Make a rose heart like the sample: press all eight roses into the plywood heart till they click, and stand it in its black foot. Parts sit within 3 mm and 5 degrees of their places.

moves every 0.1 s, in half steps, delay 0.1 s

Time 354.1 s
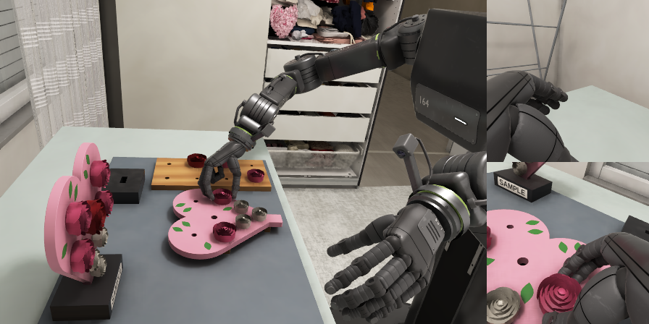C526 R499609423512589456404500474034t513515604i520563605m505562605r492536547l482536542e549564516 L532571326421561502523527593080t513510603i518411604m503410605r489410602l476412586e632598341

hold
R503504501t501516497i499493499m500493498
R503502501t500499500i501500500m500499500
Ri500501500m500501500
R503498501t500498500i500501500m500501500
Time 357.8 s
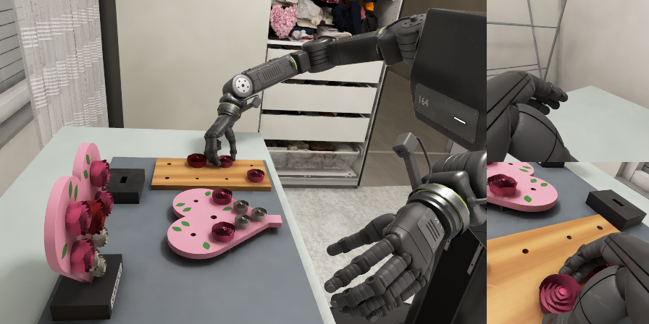C526 R498613472527591468423500436038t513514605i520565605m505565605r492534555l482533550e564554540 L532570326421561502523527593080t513510603i518411604m503410605r489410602l476412586e632598341

Rt503530490i499484496m499485495
Rt502529491r500500497l501500498
R502486499t502529490i498483496m500485495l501501498
R502460499499500498500m500485496r500500498
R499436482494500494500r500500498l500500498
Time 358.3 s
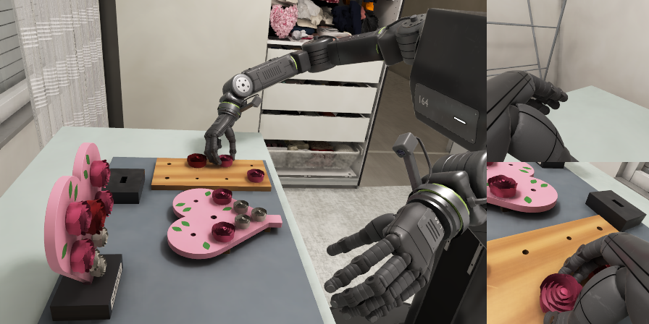C526 R498610472527591468423500436034t512516604i520563605m505563605r492534552l483534547e564553541 L532570326421561502523527593080t513510603i518411604m503410605r489410602l476412586e632598341

R495424452491500492500r500500498l500500498
R488434415487500489500
R484458384484500488500r500500498l500500498
R482482368487500489500e437512430
R484494359488500491500e435514420
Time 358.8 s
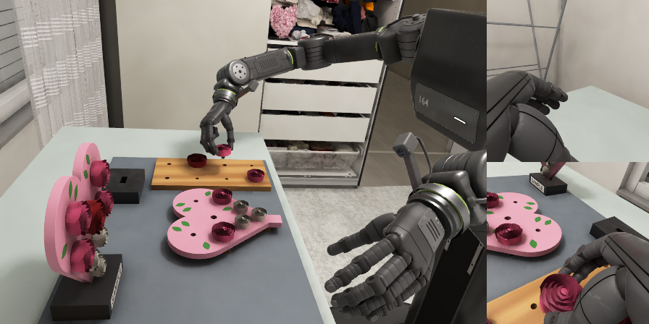C526 R496599455533586461423501436034t512516604i520563605m505563605r492534549l482534544e556553534 L532570326421561502523527593080t513510603i518411604m503410605r489410602l476412586e632598341

R483498358r500501499l500501499e436510412
R484500355e439508406
R484500355e442504399
R485500354503500505500
R485500354507500508500r499501499
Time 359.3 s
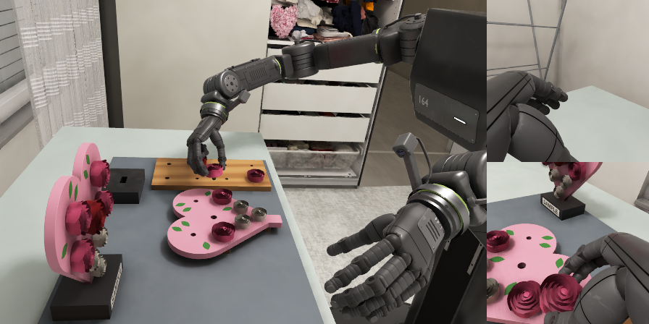C526 R492599426535584459423501436034t512516604i520563605m505563605r492534548l482535543e544555514 L532570326421561502523527593080t513510603i518411604m503410605r489410602l476412586e632598341

R485500354511502512500
R484502355515502514500
R486508358516502516500e469478361
R489520380516500516500e480482373
R492538417512500514500e493494403
